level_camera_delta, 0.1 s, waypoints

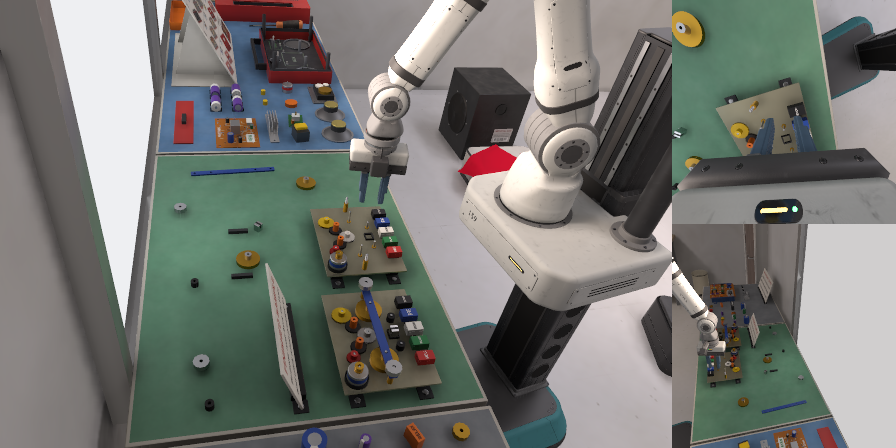R 142 644 891, 1 100 0, 100 -1 -1, 27. Base. Camera 730, 7 63 77, 99 -10 0

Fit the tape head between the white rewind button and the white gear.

R484498498500516500500 B499500500
